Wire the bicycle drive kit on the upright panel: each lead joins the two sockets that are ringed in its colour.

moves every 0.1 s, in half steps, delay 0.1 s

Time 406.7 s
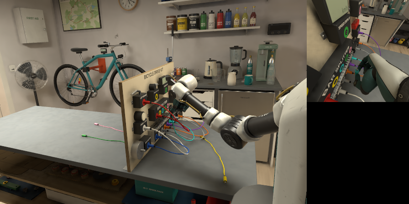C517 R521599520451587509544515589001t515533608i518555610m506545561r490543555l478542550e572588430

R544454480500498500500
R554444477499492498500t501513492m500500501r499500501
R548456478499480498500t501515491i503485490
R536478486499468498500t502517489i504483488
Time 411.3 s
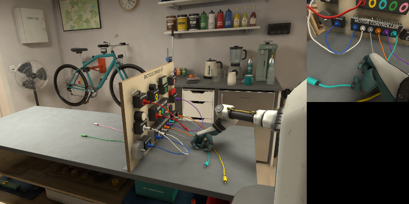C517 R552642492474588459415500553012t518526607i518564608m506543574r490540566l479538562e617581429

R503488501t499502500
R505480504t500503500l500500499
R507472508t500502500
R511456514
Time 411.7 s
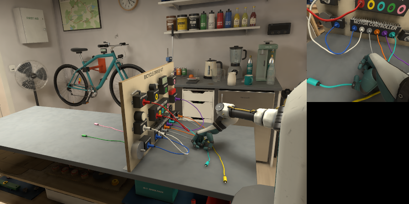C517 R552640493474588459415500553010t518529607i518564608m506543574r490540566l479538561e618580430

R515442521t500499500i500502500l500500499
R514438515504498500500
R507444500510494501500
R499460482510492501500
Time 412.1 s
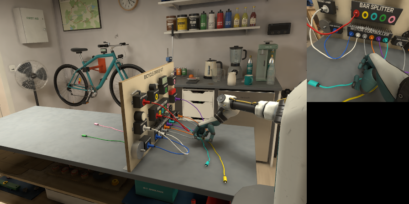C517 R555630497474588460415499553011t518528607i518566608m506543574r490540566l479539560e619574432

R494474474508492502500
R493488476
hold
hold
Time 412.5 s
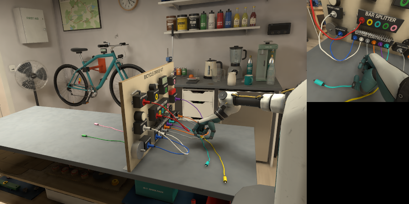C517 R554626493475590464413496549012t518528607i518566608m506543574r490540566l479539560e625566432

hold
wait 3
R498496497
hold
hold
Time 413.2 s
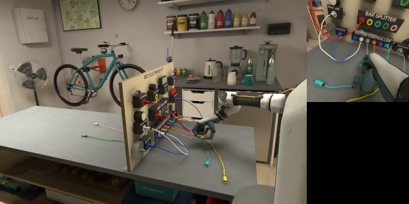C517 R554626494475590464413496549012t518528607i518566608m506543574r490540566l479538560e625566432

hold
R500492496
R500480496e499490498
R501462497e499476498
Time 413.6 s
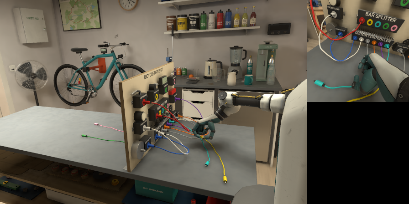C517 R553626493475590463413496549012t518528607i518566608m506543574r490540566l479539560e625566432

R501446497e499464498
R500448496e498466497
R500456496e495472496
R500462496e492476495
